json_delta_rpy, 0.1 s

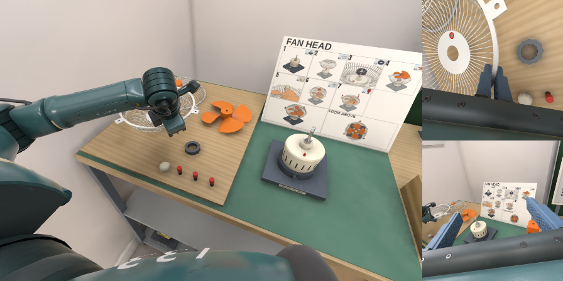R 336 -330 1255, 86 50 -7, 50 -86 8, 110. L 469 312 963, 40 26 -88, -52 -73 -45, 6. Base. Head 23 45. Camera 105 32 1342, 66 28 -70, 39 -92 0

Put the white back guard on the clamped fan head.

{"left": {"position": {"x": 2.0, "y": -7.3, "z": 4.4}, "rotation": {"roll": 0.0, "pitch": -0.1, "yaw": -4.2}, "grip": 0.00}}
